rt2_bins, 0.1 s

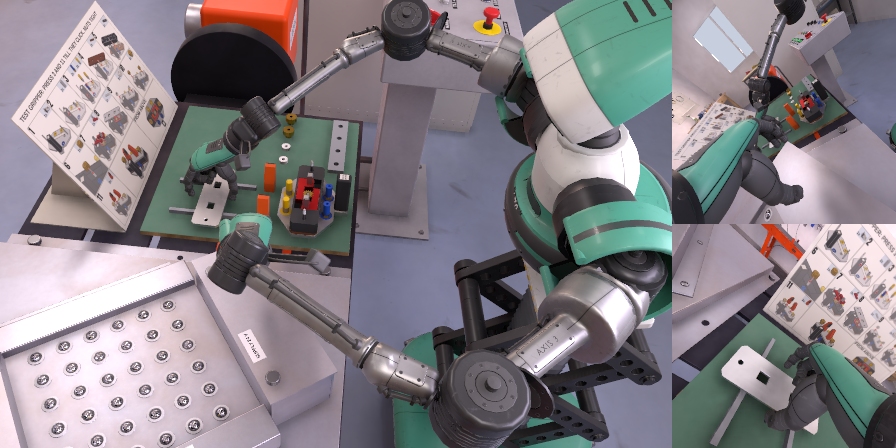R 693 -177 31, -1 0 -100, 100 -4 -1, 47, tips 15 5 124, 15 89 125, 7 44 74, -10 40 66, -21 39 60. L 561 117 178, 1 -21 -98, -4 98 -21, 67, tips 15 -6 125, 24 -88 126, 6 -88 125, -10 -40 66, -21 -39 59. Base. Camera 480 752 951, -4 -68 -73, -100 -2 7

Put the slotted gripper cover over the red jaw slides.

0 127 128 128 128 128 126 134 128 131 128 128 125 128 128 128 128 128 128 128 128 128 128 128 128 128 128 128 128 75 128 128 128 128 128 128 128 128 128 128 128 128 128 128 128 128 128 128
